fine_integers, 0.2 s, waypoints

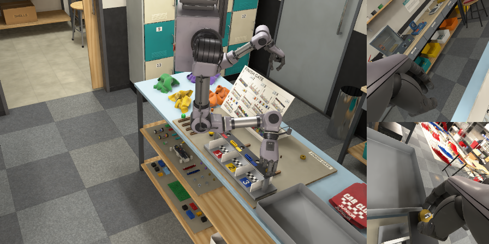R 345 -356 165, 0 0 -100, -11 -99 0, 24, tips 15 27 124, 22 66 125, 5 67 126, -12 43 56, -28 40 51. L 480 329 325, 0 0 -100, -100 0 0, 17, tips 15 -31 124, 22 -62 126, 5 -63 125, -11 -40 66, -27 -38 59. Base. Camera -69 -1525 1203, 2 82 -57, 100 1 4
34452,-35607,16468,31338,-1730,-69,2444,1535,2690,12428,2216,6588,12510,500,6681,12574,-1179,4307,5582,-2774,4014,5083,47962,32900,32514,-22204,22220,-20,1674,1511,-3085,12439,2181,-6240,12571,500,-6278,12549,-1128,-3987,6617,-2706,-3767,5919,0,0,0

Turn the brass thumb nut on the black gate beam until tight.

34377,-35547,16368,30891,5497,-56,2539,1489,2750,12414,2216,6688,12510,500,6753,12577,-1158,4259,5617,-2740,3970,5105,47882,32907,32470,-22208,22222,-9,1714,1512,-3093,12439,2190,-6234,12572,500,-6316,12558,-1139,-3994,6562,-2715,-3782,5909,2,-5,0
